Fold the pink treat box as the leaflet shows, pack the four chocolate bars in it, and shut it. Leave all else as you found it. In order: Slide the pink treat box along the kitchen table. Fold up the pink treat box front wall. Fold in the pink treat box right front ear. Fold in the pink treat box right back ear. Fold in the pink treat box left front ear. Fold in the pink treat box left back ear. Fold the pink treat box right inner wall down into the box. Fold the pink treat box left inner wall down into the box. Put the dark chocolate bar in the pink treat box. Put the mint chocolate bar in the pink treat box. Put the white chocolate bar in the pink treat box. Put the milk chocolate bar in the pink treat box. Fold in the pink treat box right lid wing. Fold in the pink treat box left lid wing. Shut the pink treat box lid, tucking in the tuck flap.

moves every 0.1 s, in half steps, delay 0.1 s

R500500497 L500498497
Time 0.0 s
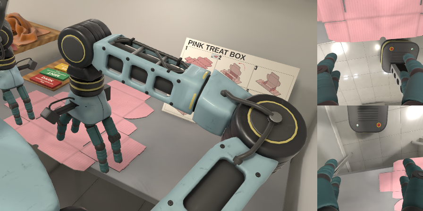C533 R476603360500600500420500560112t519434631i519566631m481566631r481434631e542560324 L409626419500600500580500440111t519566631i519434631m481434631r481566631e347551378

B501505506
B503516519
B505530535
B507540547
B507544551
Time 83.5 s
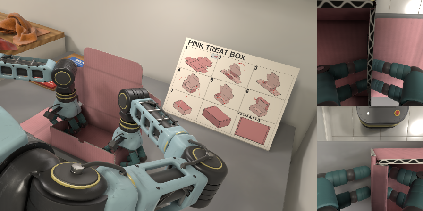C533 R492661406494598483410502543008t519493604i519517611m481520609r481493603e531604348 L442660439500600500410499543000t518505608i519491608m481492608r481507608e368598424

R495490496486494489500
R495492496488494489500i500496497
R497500498
R497508498m500504502r500501500
R498516499t500502498m500503501
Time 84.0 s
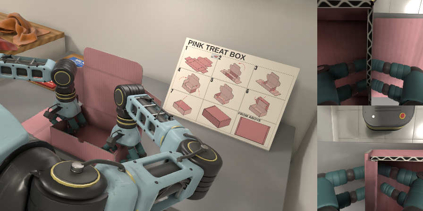C533 R492659405499598478409509541008t519492604i519516610m481524612r481493603e529603351 L442660439500600501410499543000t518505608i519491608m481492608r481507608e367598424

R498524499i500496498m500503501
R500528497t500502497m500502501
R500532497r500502500e495504504
R500534497t500502497m500501502
R500536497i500498499
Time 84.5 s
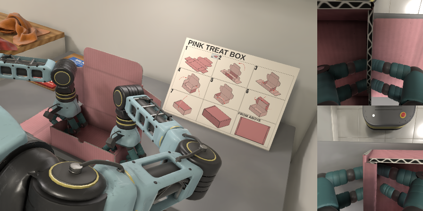C533 R491660406500598480409508541006t519493604i519515609m481523609r481493604e529603351 L442659439500600501410499543000t518505608i519491608m481492608r481507608e368598424

Rt500503496m500501503r500503499
hold
hold
R501526496t500503495i500499500m500501503 Lt500497499i500505497m500504497
R501518496492500501500r500504498 Lt500498500i500505498m500503498r500497499
R501508496m500500504 L498508499i500504498r500498499
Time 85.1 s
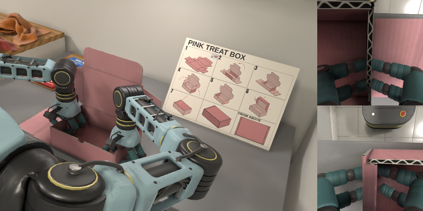C533 R491660406500598480409508541006t519493604i519515609m481523609r481493604e530603351 L442660439500600501410499543000t518505609i519491608m481492608r481507608e368598424

R499502494493502502500t500504494i500499500 L498504499
R498498496i500499500 L498502499t500498500i500503499m500502499
R498496496496502502500i500499500r500504497 L498500499
R498498496496500502500m500500502 L498498499r500498500
Rt500504493r500504496 L498496499t500498499r500499500
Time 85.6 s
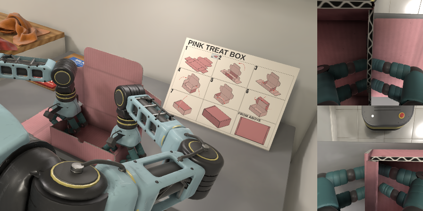C533 R491660405498598479409507541007t519494604i519516611m481522611r481494604e530603350 L442659439500600500410499543000t518506610i519491609m481492608r481507608e367598424

Rm500499500
hold
Rt500503493i500498498m500499499
Rr500503496
Ri500497498m500499499
Ri500497498m500498499 Lm500502499
Rt500502492m500495499
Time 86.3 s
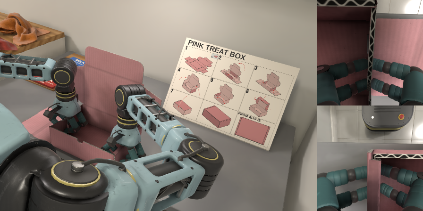C533 R491660405498598478409507541007t519494604i519517610m481521610r481494603e530603350 L442659439499600501410499543000t519506610i519491609m481492608r481508609e367598424

Ri500496498m500494499
Rr500502497 L500502497
Ri500496497
Rt500503491
Ri500496497m500498499
hold
Rm500497499
Rt500503491
Rt500503490r500502498
R497502498
R497506498498500499500i500496498
R497512498t500504489m500497498
R497518498498498499500i500496498 L498502499
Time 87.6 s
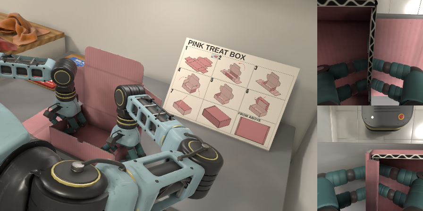C533 R491660405498598478409507541007t519493604i519516610m481516610r481493603e530603351 L442659439499600501410499543000t519506610i519491609m481492609r481508609e367598424

R498524496m500497498
R498528496t500504488r500503498
R498532496
R498534496
R498534496i500497499r500503500
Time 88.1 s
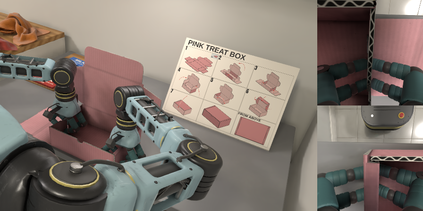C533 R491661406498598480409507541006t519493604i519515609m481515608r481493602e530603350 L442659439500600501410499543000t519506610i519491609m481492609r481508609e367598424

Rt500505487m500498500
R499534494
Ri500498500r500504500
Rm500499501r500504500
Rt500505486r500504500
Ri500499500r500504500
Rm500499502
hold
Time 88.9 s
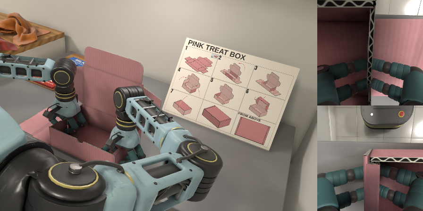C533 R491661406498598481409506541006t519493604i519515609m481514608r481493604e530603350 L442659439499600501410499543000t519506610i519491609m481492609r481508609e367598424

R498530493i500499500 L502500501t500499499i500502499m500501500r500499500
R498526493492500501500i500499501m500500503 L502496501t500500499i500501500m500501500r500500499
R498522493493500502500r500505499 L500490500t500502500i500498500m500498500r500502500
R496516495495502504500 L500480500t500504500i500495500m500495500r500505500
R496514495496502505500i500499500 L500452500t500512499i500489499m500489499r500511500
Rr500505498 L498412499t500522501i500481503m500481503r500519503
R496516495495500504500t500506486m500501503 L487386508501500498500t500529512i500471518m500471518r500530517e485450506
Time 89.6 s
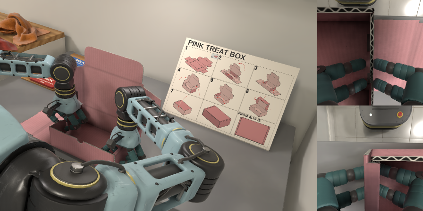C533 R491661406496598482409504542006t519493604i519515610m481514609r481493604e530604349 L442652439500600501410499543019t519517610i519481610m481483609r481517610e367596425

L468382526505498496500t501532520i500463521m500462521r500535521
Ri500500499 L443406550509498494500t500530518i500473517m500472518
Rr500505497 L419442575513500492500t500519510m500483508
L402478591518500493500i500492502m500491502r500510503
L394504598518500493500
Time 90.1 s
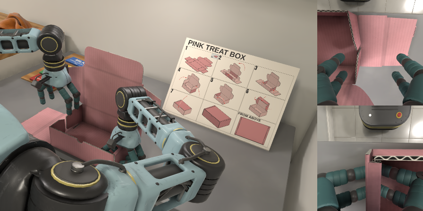C533 R491661406496598482409504542006t519493604i519516610m481515609r481494604e530604349 L429636451504600509409500542094t519556631i519446631m481446631r481553631e356588423

Rm500502503r500505497 L411540583516500495500m500497500
L440584557
Rr500505496 L479598524
Rt500505486 L517574498e513522502
L541542478e527510510
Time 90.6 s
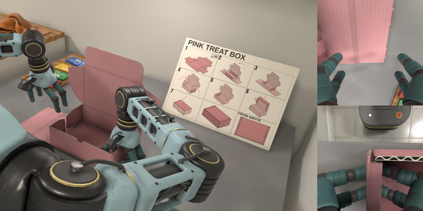C533 R491661406496598481409504542006t519494604i519516610m481515609r481494604e530604349 L420648460506599514409500542096t519556631i519444631m481444631r481556631e348592420

L551518466499500502500
L552508457493500502500
Ri500498499 L552504454488500506500
Rm500503503 L554504455484500508500
Rm500503504 L558506463481500508500
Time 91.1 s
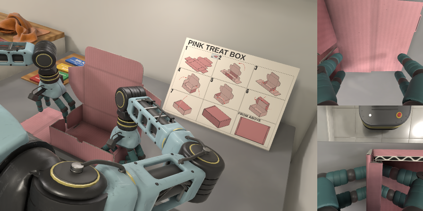C533 R491661406496598481409504542006t519494604i519516610m481515609r481494604e530604349 L430651452504600509409499542096t519556631i519444631m481444631r481556631e356593423

L562510477482500507500
Rr500505496 L566514492486500505500
L556514499
Rt500504486 L536510502
Lm500498500
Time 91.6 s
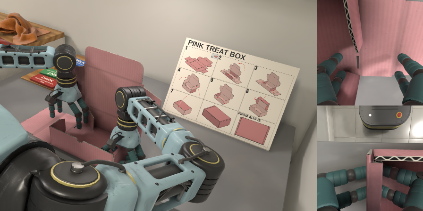C533 R491661406496598481409504542006t519494604i519516610m481515609r481494603e530604349 L441653450500600501409500542096t519556631i519444631m481445631r481556631e369595425

hold
L502486484
L498456456
Rr500505495 L491424441
L482396444
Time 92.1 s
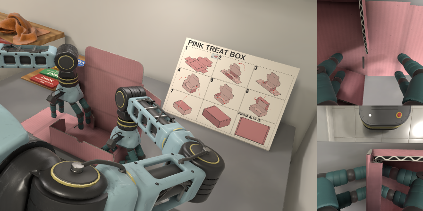C533 R491661406496598481409504542007t519493604i519516610m481515609r481494603e530604349 L442648445500600501409500542096t519556631i519444631m481444631r481556631e368594425

Rm500504504 L456398465e454460498
Ri500498499 L424422488e430464490
Rm500504505 L416452502
L436474505m500501500
hold
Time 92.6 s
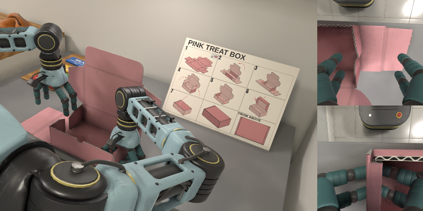C533 R491661406496598481409504542007t519493604i519516610m481515609r481493603e530604349 L430633441501600501409500542096t519556631i519444631m481444631r481556631e356588424

hold
hold
Rm500505505
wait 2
R496510495t500500499i500496498m500501502r500499503 L496502512t500494500i500506500m500506500r500494500
R495506496496502502500t500499502i500493496m500495498r500500503 L490502523500502500500t500488500i500512500m500512500r500488500
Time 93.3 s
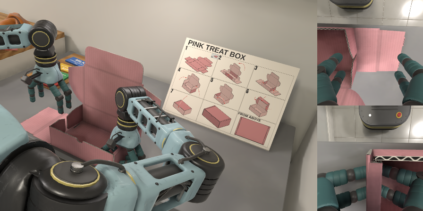C533 R491661406496598481409504542007t519493604i519516610m481515609r481493603e530604349 L429633442500600501409500542096t519556631i519444631m481444631r481556631e355587423

R495502496t500501502i500490494m500491495r500503501 L487502530t500488498i500512499m500512499r500488499
R496500495496502502500t500502501i500490493m500490494r500506498 L486500532500504500500t500488491i500512493m500511493r500488493
Rt500503499i500492494m500492494r500506496 L490500523t500485484i500514486m500513486r500487486
R501502496 Lt500489490i500511491m500511491r500489491
R510502497i500493495 Lt500497500i500508498m500508498r500492498
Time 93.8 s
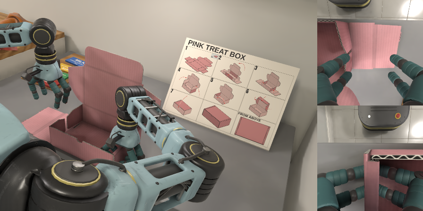C533 R490660406495598480410503543005t519492606i519513609m481513609r481492606e530604349 L427633447500600500410500544057t519535620i519462624m481462624r481538624e354587423

R524502498r500506496 Lt500497496i500504494m500505494r500496494
R533502500m500493495 Li500503494m500503494r500497494
R537502500497502500500 Lt499497494m500501494r500499494
R528502499 Lt499502499i500498499m500498499r500502499
Lt500496498i500505498m500505498r500495498
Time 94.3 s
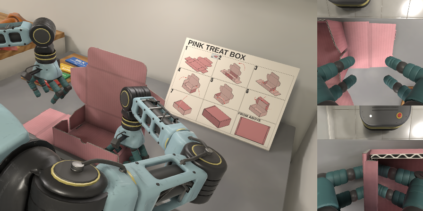C533 R495660406495598480410504543005t519492606i519513609m481513609r481493606e532603348 L426633448500600500410500544045t519531615i519469616m481468616r481532616e354587423

Lt500500499i500499500m500499500r500501500
Rt500503498i500494496r500506495 Lt500497499i500505498m500505498r500495498
Lt500501500i500500498m500500498r500500498
hold
R501502498 Li500499499
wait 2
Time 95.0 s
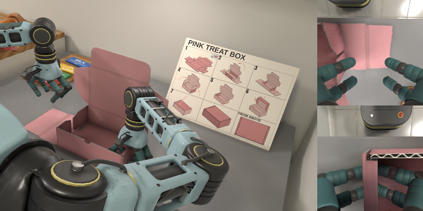C533 R496660406495598480410504543005t519492606i519513609m481513609r481493605e532603348 L427633448500600500410500544043t519530614i519470614m481470614r481530614e354587423

L501498498
Rt500504497i500494497r500507494
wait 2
B502503497
B508510487
B516519472
B524528458
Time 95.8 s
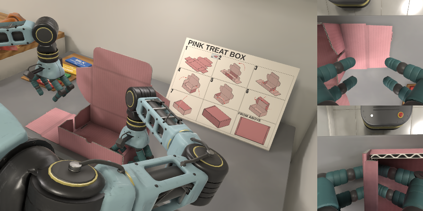C533 R498660407494598480412504547005t519492606i519513610m481514609r481493605e531603348 L430633451500600501412500548043t519530614i519470614m481470614r481530614e357587431

B531536447
B536542439
B540545433
Rt500504496i500495497m500493496r500507493 B541546430
B540545431
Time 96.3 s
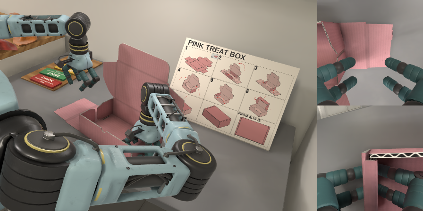C533 R506660416489598482425504566005t519492606i519513610m481514609r481493605e525603350 L451633475500600500426500567043t519530614i519470614m481470614r481530614e375587471

B538542436
B533537444
B527531454
B519522466
B511513481
